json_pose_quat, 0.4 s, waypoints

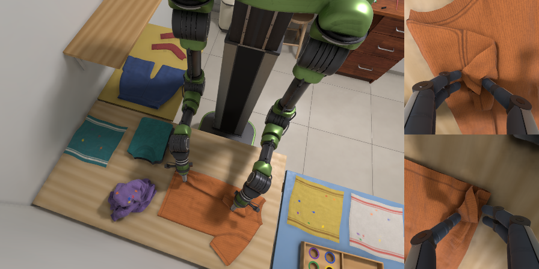R 469 -146 28, 0 0 -100, -90 -43 0, 37, tips 0 -28 145, 12 26 146, -12 27 147. L 525 153 27, 0 0 -100, 91 -42 0, 37, tips 0 28 146, 12 -27 146, -12 -27 146. Base. Camera 685 5 1081, -39 -11 -91, -31 95 1
{"right": {"position": [0.469, -0.146, 0.028], "rotation": [0.000, -0.845, 0.534, -0.002], "gripper": 0.037, "thumb": [0.000, -0.028, 0.145], "index": [0.012, 0.026, 0.146], "middle": [-0.012, 0.027, 0.147]}, "left": {"position": [0.525, 0.153, 0.027], "rotation": [0.000, -0.844, -0.537, 0.000], "gripper": 0.037, "thumb": [0.000, 0.028, 0.146], "index": [0.012, -0.027, 0.146], "middle": [-0.012, -0.027, 0.146]}, "base": [0.000, 0.000, 0.000]}

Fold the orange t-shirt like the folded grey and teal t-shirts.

{"right": {"gripper": 0.028, "thumb": [0.000, -0.023, 0.145], "index": [0.012, 0.021, 0.146], "middle": [-0.012, 0.022, 0.147]}, "left": {"position": [0.524, 0.154, 0.026], "gripper": 0.027, "thumb": [0.000, 0.022, 0.145], "index": [0.012, -0.022, 0.146], "middle": [-0.012, -0.022, 0.146]}}
